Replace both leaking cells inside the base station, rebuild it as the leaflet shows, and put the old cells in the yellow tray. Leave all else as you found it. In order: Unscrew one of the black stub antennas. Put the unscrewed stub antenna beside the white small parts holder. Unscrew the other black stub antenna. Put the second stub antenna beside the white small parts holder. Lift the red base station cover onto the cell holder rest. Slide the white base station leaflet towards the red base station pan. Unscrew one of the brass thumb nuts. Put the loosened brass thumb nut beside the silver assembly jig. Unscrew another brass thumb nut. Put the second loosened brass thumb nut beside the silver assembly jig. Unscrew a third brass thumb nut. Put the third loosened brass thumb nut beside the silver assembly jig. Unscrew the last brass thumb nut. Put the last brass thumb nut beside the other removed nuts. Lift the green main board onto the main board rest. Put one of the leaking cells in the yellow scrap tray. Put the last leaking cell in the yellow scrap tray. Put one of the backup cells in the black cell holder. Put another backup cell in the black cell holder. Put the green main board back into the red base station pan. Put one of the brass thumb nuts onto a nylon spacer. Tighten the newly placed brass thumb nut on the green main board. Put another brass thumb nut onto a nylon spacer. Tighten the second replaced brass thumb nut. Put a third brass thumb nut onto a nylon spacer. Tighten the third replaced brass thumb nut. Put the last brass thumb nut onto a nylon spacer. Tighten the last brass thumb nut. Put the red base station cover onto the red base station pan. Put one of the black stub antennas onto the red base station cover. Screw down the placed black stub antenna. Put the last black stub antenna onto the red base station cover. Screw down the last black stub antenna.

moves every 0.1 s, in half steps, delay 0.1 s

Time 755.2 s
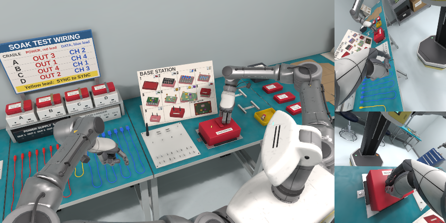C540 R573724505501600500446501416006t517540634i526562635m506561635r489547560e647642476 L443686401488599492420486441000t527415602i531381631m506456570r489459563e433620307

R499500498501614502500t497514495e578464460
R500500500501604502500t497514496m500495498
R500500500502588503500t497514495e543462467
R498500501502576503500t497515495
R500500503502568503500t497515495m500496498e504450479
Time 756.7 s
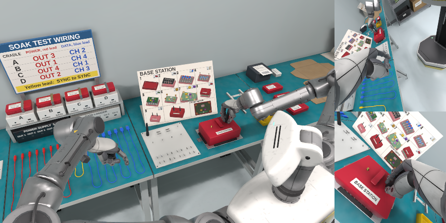C540 R573724505500600499456501590006t517538634i526561635m506560634r489547560e667642467 L443686401488599492420486441000t527415602i531381631m506456570r489459563e433620307

R498500501503608498500t496516494
R498498501502586496500t496516495
R500498503502560496500t496516495
R500498503502530496500t496516495
Rt496516494
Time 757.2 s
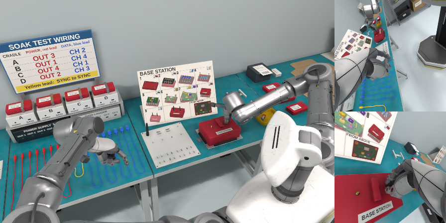C540 R572724505499600500539500592006t517538634i526560635m506561634r489547560e647644476 L443686401488599492420486441000t527415602i531381631m506456570r489459563e433620307

Rt496516494
Rt496516494
R502498499500500500500t496516494
Rt496516494
Rt496515495
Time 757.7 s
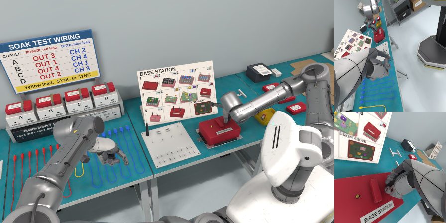C540 R572724504499600500540500592006t517539634i526561635m506561634r489547560e647644476 L443686401488599492420486441000t527415602i531381631m506456570r489459563e433620307

Rt496515495
R502498499500500500500t495515495
Rt495515495
Rt495515495
Rt495514495
Rt496512496i499495498m500496498
R501500502t498504499i499498500m500498500
R501500504500498497500t500499500i500501500m500501500
R501498504500492497500
R501500502502480499500m500502500
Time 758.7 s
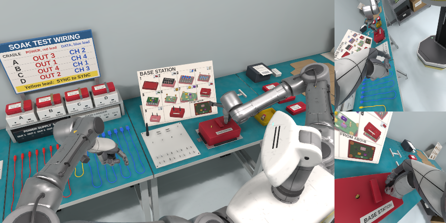C540 R572724505501600500538500593010t516536634i526562635m506562635r489547560e647644476 L443686401488599492420486441000t527415602i531381631m506456570r489459563e433620307

R500500500500446500500t500501499i500502500
R503500500498412501500t500499499i500503500m500503500
R504498499498392501500i500503500m500503500e590490456
R506498498501386502500
R504498499500386503500m500501500
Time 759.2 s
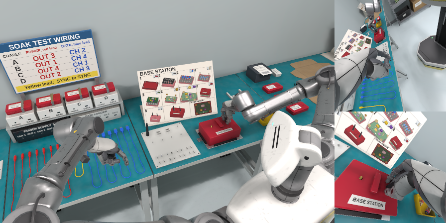C540 R572724505502600500465501594015t516534634i526565635m506566635r489547560e664643468 L443686401488599492420486441000t527415602i531381631m506456570r489459563e433620307

R504500499498390504500e549482465
R503496500498406504500i500501500r500499502e515468481
R502496499501426504500
R500496500500438503500r500499503
R503498500498442501500r500499502
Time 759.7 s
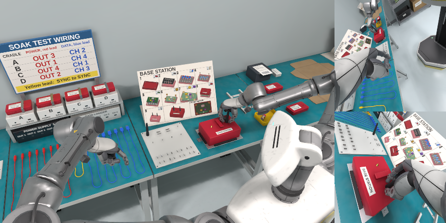C540 R573724505501600501411501546015t516535633i526566635m506566635r489546562e670638463 L443686401488599492420486441000t527415602i531381631m506456570r489459563e433620307

R501496502500444500500m500501500r500499504
R500496500500442500500t500500501r500498505e479510516
R498496497500442500500t500499501r500499505e488538520
R499498496497436500500r500499504e486552524
R500498497499418498500i500501500
